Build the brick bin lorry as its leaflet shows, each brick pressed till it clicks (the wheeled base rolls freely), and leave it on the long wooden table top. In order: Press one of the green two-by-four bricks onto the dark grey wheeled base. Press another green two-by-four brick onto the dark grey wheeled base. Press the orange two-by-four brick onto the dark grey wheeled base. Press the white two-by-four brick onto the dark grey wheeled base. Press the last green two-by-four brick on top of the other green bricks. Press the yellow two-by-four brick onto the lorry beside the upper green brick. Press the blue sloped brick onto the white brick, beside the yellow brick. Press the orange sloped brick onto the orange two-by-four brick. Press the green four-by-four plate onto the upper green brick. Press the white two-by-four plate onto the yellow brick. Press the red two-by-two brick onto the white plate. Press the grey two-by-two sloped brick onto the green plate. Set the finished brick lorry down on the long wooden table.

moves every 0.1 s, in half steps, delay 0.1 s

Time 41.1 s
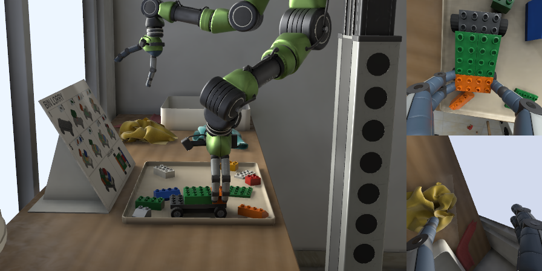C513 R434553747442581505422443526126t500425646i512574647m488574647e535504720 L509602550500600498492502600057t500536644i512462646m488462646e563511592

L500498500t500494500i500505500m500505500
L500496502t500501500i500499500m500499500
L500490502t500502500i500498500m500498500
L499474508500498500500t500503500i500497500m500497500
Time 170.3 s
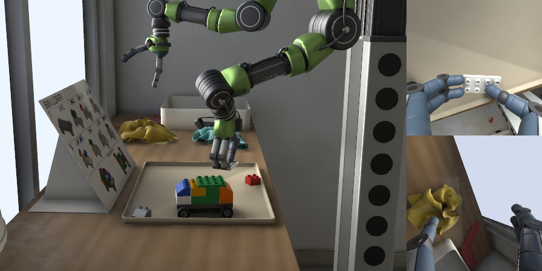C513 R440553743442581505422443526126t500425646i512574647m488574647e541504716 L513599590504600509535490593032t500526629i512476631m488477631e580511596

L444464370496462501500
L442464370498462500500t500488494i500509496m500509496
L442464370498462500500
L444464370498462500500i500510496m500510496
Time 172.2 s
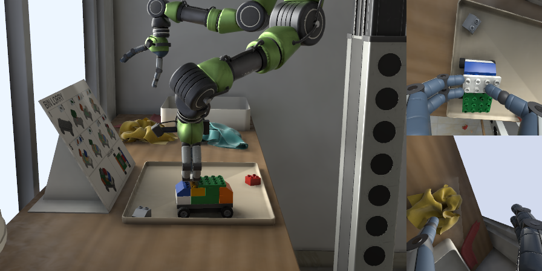C513 R440553742442581505422443526126t500425646i512574647m488574647e541504716 L492593545499600508490492599032t500525629i512476631m488476631e555508576

L500506500503498491500
L502510500
L504512499501500496500t500479487i500518491m500517492
L504512499
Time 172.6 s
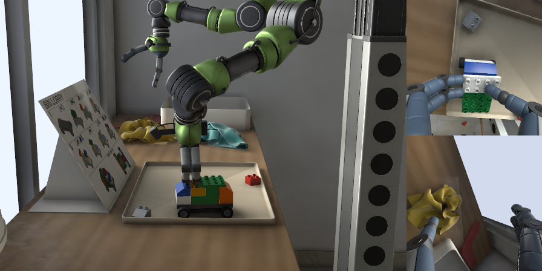C513 R440553742442581505422443526126t500425646i512574647m488574647e541504716 L492594545503600509488491599032t500525629i512476631m488476631e553507574

L504510501
L502508502
hold
L502504502
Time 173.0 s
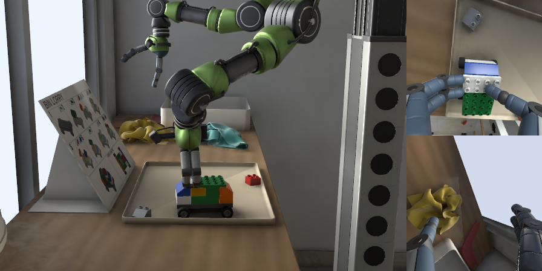C513 R440553742442581505422443526126t500425646i512574647m488574647e541504716 L492596544504599510489491599032t500525629i512476631m488476631e552506574

hold
hold
hold
L502498502
L502492502
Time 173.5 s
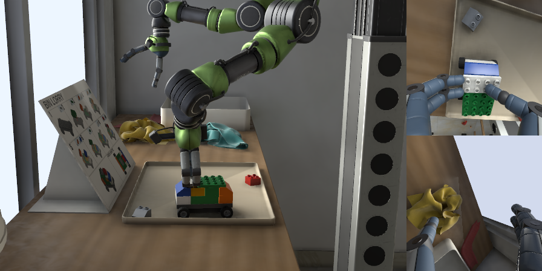C513 R440553742442581505422443526126t500425646i512574647m488574647e541504716 L492596545504599509489491599032t500525629i512476631m488476631e552506574

L502490502495502497500
L500490502491506496500
L500494502491506496500
hold
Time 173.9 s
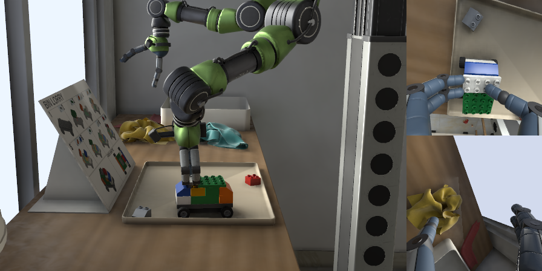C513 R440553742442581505422443526126t500425646i512574647m488574647e541504716 L492595545506600506491494599032t500525629i512476631m488476631e552507575

L502502502
L502506502
L502508500
L502508500
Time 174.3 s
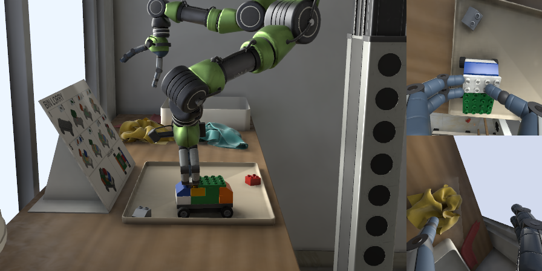C513 R440553742442581505422443526126t500425646i512574647m488574647e541504716 L492595545506600505491495599032t500525629i512476631m488476631e552507575

L502506500
hold
hold
L502504500
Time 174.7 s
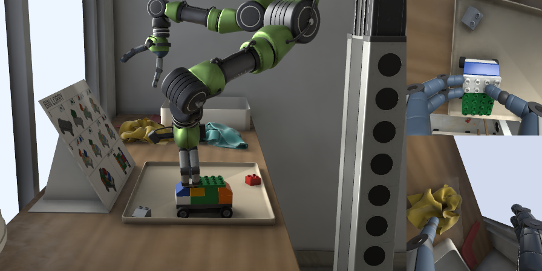C513 R440553743442581505422443526126t500425646i512574647m488574647e541504716 L492596545506600505491495599032t500525628i512476631m488476631e552506574

hold
hold
hold
hold
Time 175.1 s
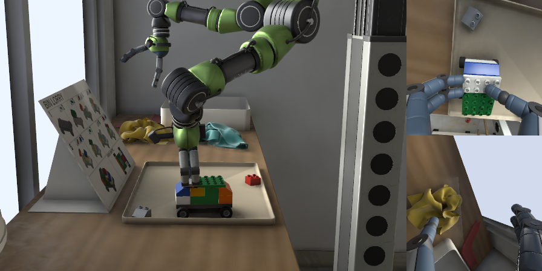C513 R440553743442581505422443526126t500425646i512574647m488574647e541504716 L492596545506600505491495599032t500525628i512476631m488476631e552506574

L502514500
L502526502
L504534501
L506540501
L506538501
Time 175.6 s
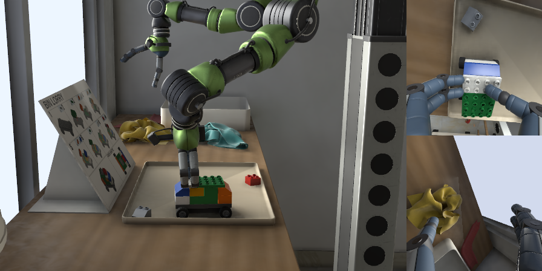C513 R441553743442581505422442526126t500425646i512574647m488574647e541504716 L492597545505600505491495599032t500526627i512476630m488476631e550506573

L506534501
L509518503
L509502503499500496500
L509498503
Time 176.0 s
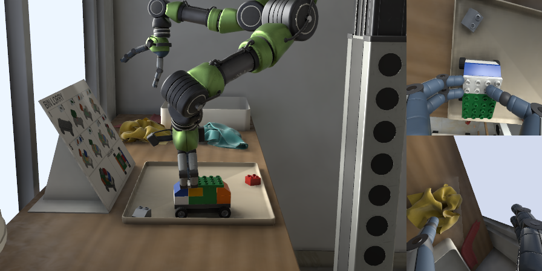C513 R441553743442581505422443526126t500425646i512574647m488574647e541504716 L492597544505600505491495599033t500526626i512476629m488476630e550506573

hold
hold
hold
hold
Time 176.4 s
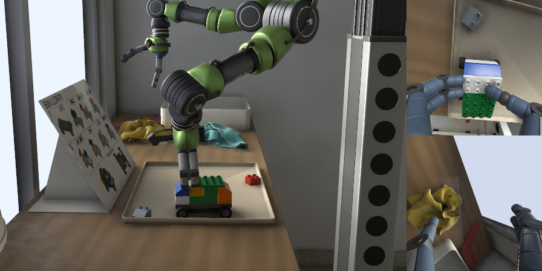C513 R440553742442581505422443526126t500425646i512574647m488574647e541504716 L492597545506600505491495600032t500526627i512476630m488476631e551506574

hold
hold
Lm500518491
Lt500481490i500516493m500516492
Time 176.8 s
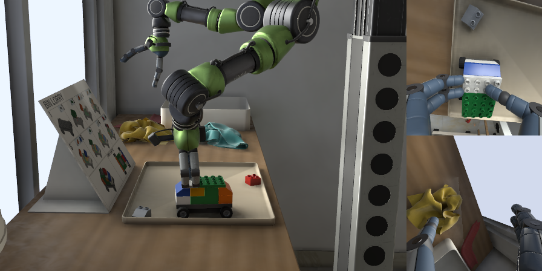C513 R440553742442581505422443526126t500425646i512574647m488574647e541504716 L492597545506600505491496600032t500525627i512476630m488476631e551506574

Lt500491496i500508497m500508497
Lt500501500i500500501m500499500
Lt500502500i500498500m500498500
Lt500502500
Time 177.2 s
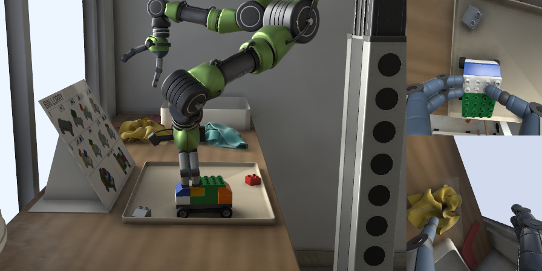C513 R440553742442581505422443526126t500425646i512574647m488574647e541504716 L492597545506600505491496600033t500526627i512476630m488476631e551506574

Lm500498500
L502498500
Lt500502501
L502496500
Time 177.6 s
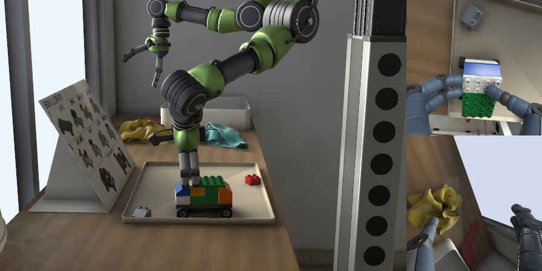C513 R440553742442581505422443526126t500425646i512574647m488574647e541504716 L493597545507600505491496600036t500527627i512474630m488474631e551506574

L502492500
L502488502
L502478502t500499501i500498500m500498500
L502470502t500500501
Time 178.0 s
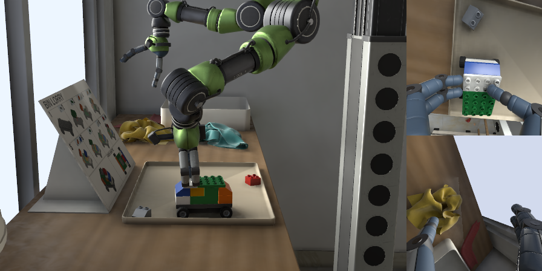C513 R440553742442581505422443526126t500425646i512574647m488574647e541504716 L493596545507600505491496600038t500528628i512474630m488474631e552506575

L502462500t500500501
L502462502t500501501
L502470500
hold
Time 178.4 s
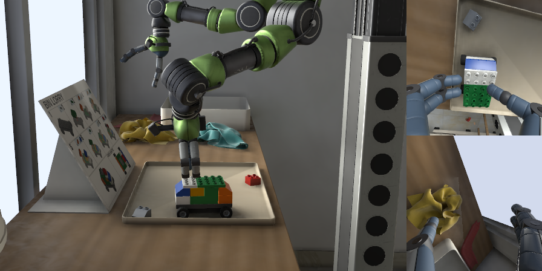C513 R440553742442581505422443526126t500425646i512574647m488574647e541504716 L493590545507600505491496600040t500529629i512472630m488472631e554507576

hold
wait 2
Lt500501501i500499501m500499500
Lt500508508i500492508m500492507
Lt500524516i500477516m500477515
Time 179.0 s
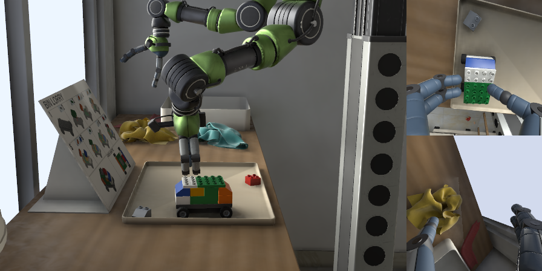C513 R440553742442581505422443526126t500425646i512574647m488574647e541504716 L493589545507600505491496600044t500531631i512470633m488470633e554507577

Lt500534516i500466515m500465515
Lt500533509i500464508m500464508
hold
Lt500513499i500488499m500488499
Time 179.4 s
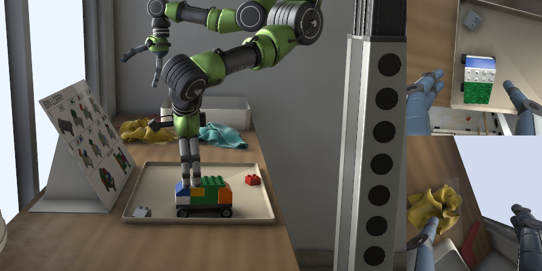C513 R440553742442581505422443526126t500425646i512574647m488574647e541504716 L493589545507600505491496600122t500569647i512430647m488430647e554507577

hold
Lm500499500
L503496506500506502500t500494499i500506500m500506500
L511488516497520507500t500488500i500512500m500512500
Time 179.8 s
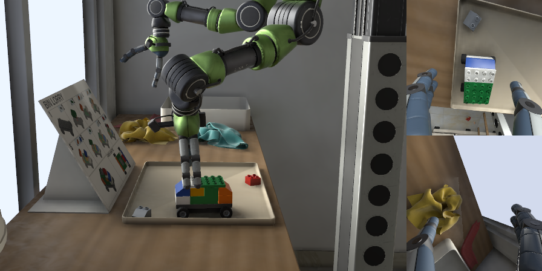C513 R440553742442581505422443526126t500425646i512574647m488574647e541504716 L493589545507600505492496600126t500574646i512428647m488427647e554507577

L522482531494540513500i500512500m500511500
L535484547490560522500t500489499i500511499m500511499
L543488559485576527500t500489500i500511500m500511500
L549494568483588527500t500489500i500511500m500511500
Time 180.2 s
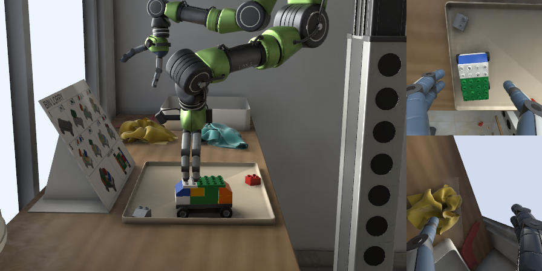C513 R440553742442581505422443526126t500425646i512574647m488574647e541504716 L496587550497600500519501598099t500558646i512443647m488443647e562510584

L552498574482594522500t500488500i500512500m500512500
L554498576481598518500t500489500i500512500m500512500
L554500578480602514500t500489500i500512500m500512500
L554500578481602507500t500489500i500512500m500512500
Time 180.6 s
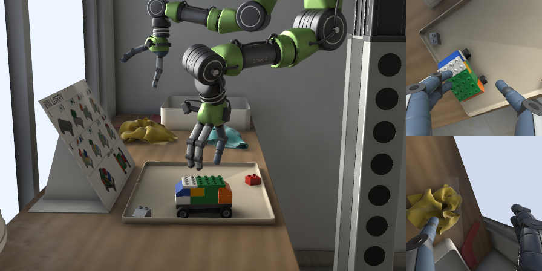C513 R440553743442581505422443526126t500425646i512574647m488574647e541504716 L504587562484599494564515575071t500545646i512457647m488457647e575511594

L554500578484604503500t500489500i500512500m500512500
L554498576485604497500t500488500i500510500m500511500
L554498576487604494500t500494499i500505499m500505499
L554498576486604492500t500499500i500501500m500501500
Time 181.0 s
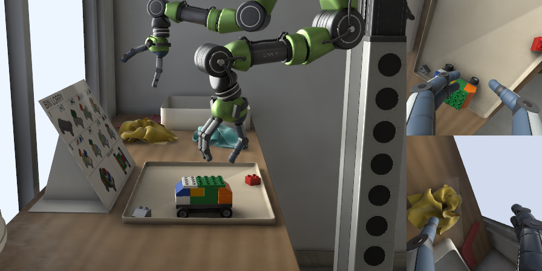C513 R440553743442581505422443526126t500425646i512574647m488574647e541504716 L512587574480598495594520527046t500532646i512469647m488469647e587511598

L554500576488604490500t500493498i500505499m500505499
L554500576490604488500t500482495i500513497m500514497
L552500576491602485500t500499500i500501500m500501500
L552500576491602485500t500504502m500498501
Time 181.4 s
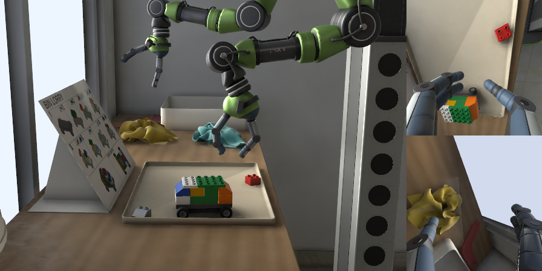C513 R440553743442581505422443526126t500425646i512574647m488574647e541504716 L520587586485599499595514471028t500521643i512477645m488477645e596509595

L552500576494602487500i500494502
L552502576494604487500
L550512572494600487500
L544540563496588487500m500499500
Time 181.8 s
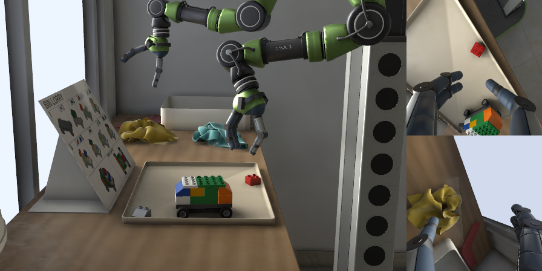C513 R440553743442581505422443526126t500425646i512574647m488574647e541504716 L528587598493600501566506425041t500529646i512471647m488472646e600508586

L535564549496570487500
L522576531498544488500
L511566516
L505544505
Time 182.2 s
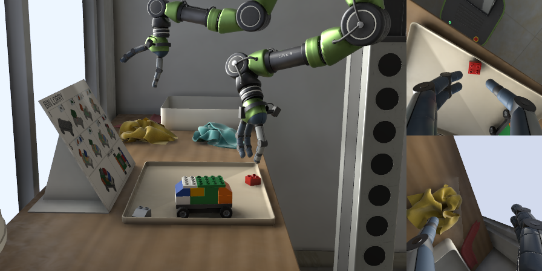C513 R440553743442581505422443526126t500425646i512574647m488574647e541504716 L533598605499600500540500408041t500529646i512471647m488471647e596508582

hold
hold
hold
hold
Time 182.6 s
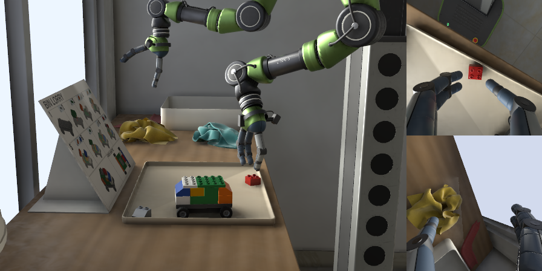C513 R440553743442581505422443526126t500425646i512574647m488574647e541504716 L533600605500600500539500408042t500529646i512471647m488471647e595509583

hold
L502514502t500503500i500498500m500498500
L502530502500498500500
L502540502
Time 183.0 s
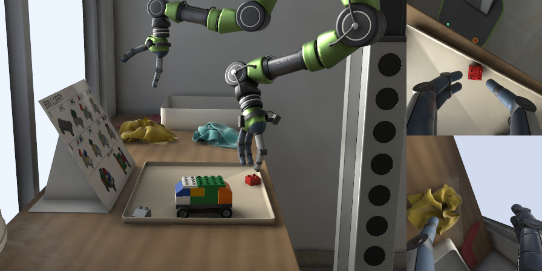C513 R440553743442581505422443526126t500425646i512574647m488574647e541504716 L533602605500600500539500408044t500531646i512470647m488470647e594509583

L502542502
L502536502
L502530500
L502520500
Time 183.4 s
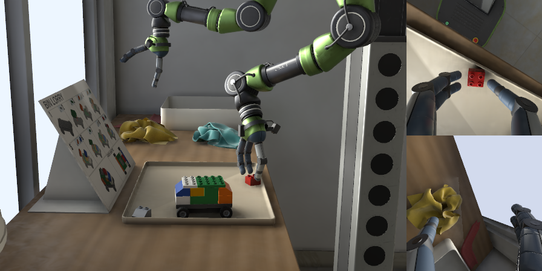C513 R440553743442581505422443526126t500425646i512574647m488574647e541504716 L533608605500600500540500408046t500532646i512469647m488469647e591509585

hold
hold
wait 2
Lt500491500i500509500m500508500
Lt500487500i500512500m500512500
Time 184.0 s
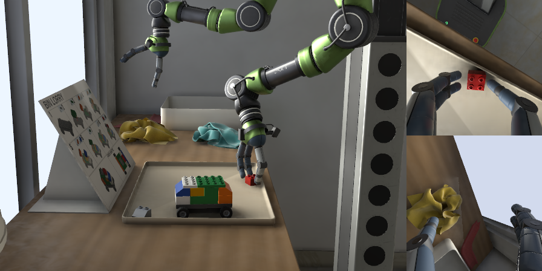C513 R440553743442581505422443526126t500425646i512574647m488574647e541504716 L533610605500600500540500408046t500532646i512469647m488469647e591510585

Lt500487500i500512500m500512500
Lt500495500i500508500m500508500
Lt500488495i500509497m500508497
Lt500475488i500518492m500517493
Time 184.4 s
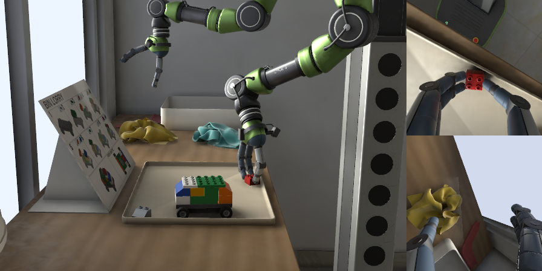C513 R440553743442581505422443526126t500425646i512574647m488574647e541504716 L533609605500600500540500408028t500523647i512478648m488478647e591510585

Lt500467481i500525488m500524489
Lt500469483m500525489
L502498500t500470484i500528488m500527488
L502496500t500471485m500528488
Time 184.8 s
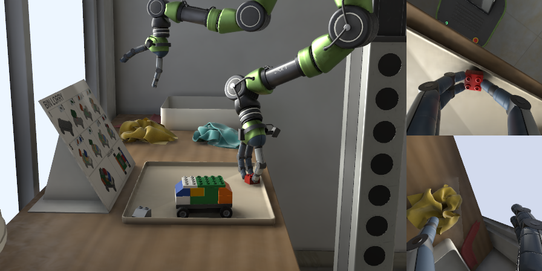C513 R440553743442581505422443526126t500425646i512574647m488574647e541504716 L533610605500600500540500408025t500519644i512477647m488477647e591510585

L499486496
L497468492500502500500
L488456480500504500500
L478452465500506500500
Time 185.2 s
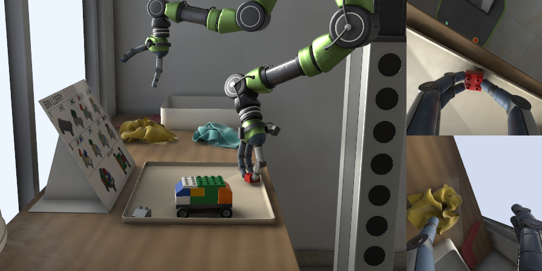C513 R440553743442581505422443526126t500425646i512574647m488574647e541504716 L532607605500600500539500408025t500519644i512478647m488477647e592509585

L466456445500508500500
L450458426502512502500
L437460408502514502500
L431460397502516502500
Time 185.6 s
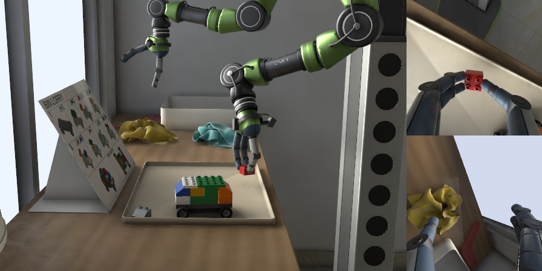C513 R440553743442581505422443526126t500425646i512574647m488574647e541504716 L527600597500600502535501406025t500519644i512478647m488477647e595509588

L428462391500516502500
L425462389500518502500
L425462389498518502500
L425460389498518502500t500471486i500529488
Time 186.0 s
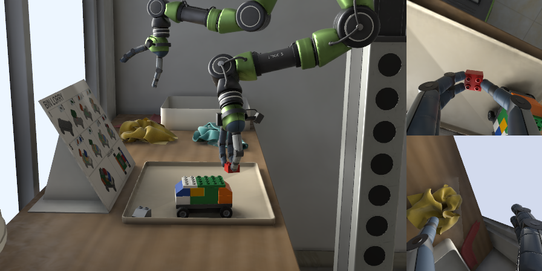C513 R440553743442581505422443526126t500425646i512574647m488574647e541504716 L515594580500600504527503404025t500519644i512478647m488477647e591510594

L425460389500518502500
L425460389500518502500
L425462389500516502500
L428464393500516502500
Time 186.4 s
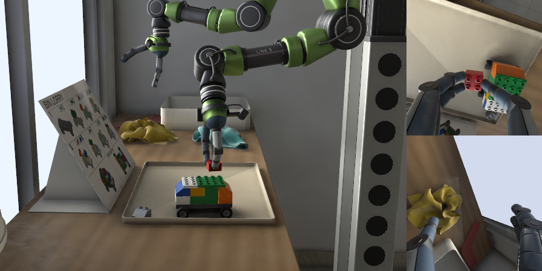C513 R440553743442581505422443526126t500425646i512574647m488574647e541504716 L503588563500600505517505402025t500519644i512478647m488477647e581511595

L437478408500514502500
L453498429500512500500
L472512454
L488512476498504500500
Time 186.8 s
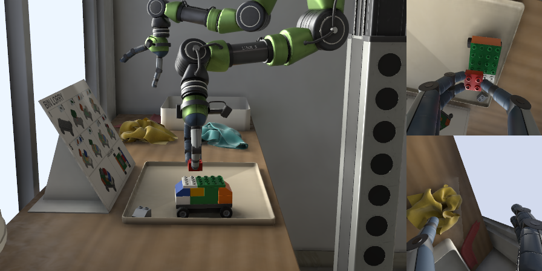C513 R440553742442581505422443526126t500425646i512574647m488574647e541504716 L493586549500600506510506401025t500519644i512478647m488477647e571511592

L496506491
hold
hold
hold
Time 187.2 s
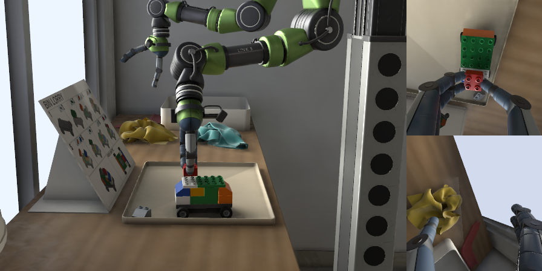C513 R440553742442581505422443526126t500425646i512574647m488574647e541504716 L492587547500600505509505400025t500519644i512478647m488477647e570511592

L500506500t500472487i500529487m500528487
L500512498500498502500
L500514498
L502512498
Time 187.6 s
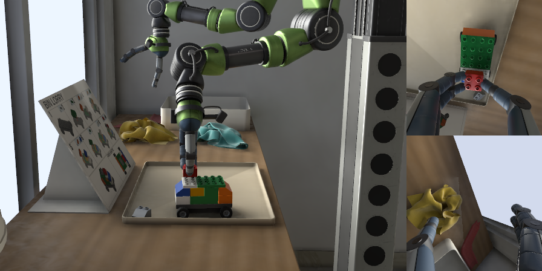C513 R440553742442581505422443526126t500425646i512574647m488574647e541504716 L492588547499600505509505401025t500520644i512478646m488478646e569511592

R502498500 L502510500
L502508500
L502508500
L502506500
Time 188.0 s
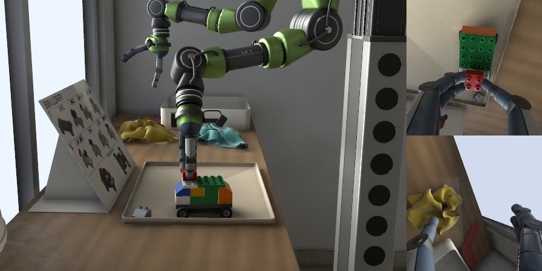C513 R440553742442581505422443526126t500425646i512574647m488574647e541504716 L492590547499600505509505401025t500520644i512478646m488478646e569511592

hold
L502504500
hold
hold
